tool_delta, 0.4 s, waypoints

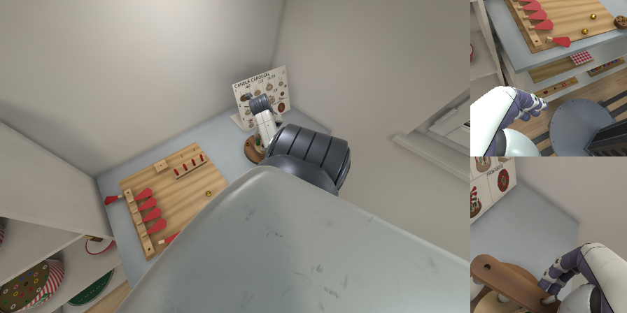R 173 578 585, -2 100 2, 84 1 54, 24, tips 14 27 125, 23 65 126, 6 65 125, -10 43 56, -22 42 51. L -262 515 -301, 68 74 1, 41 -37 -83, 96, tips 15 12 123, 21 -106 124, 4 -106 125, -13 -107 122, -28 -104 102. Base. Head -58 55. Camera 1521, 0 82 57, 100 0 0

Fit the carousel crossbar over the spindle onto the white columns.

R500500508500500500485t501511497i499496498m500495498r500500500l501499501 L500500500 B500500500 E500500
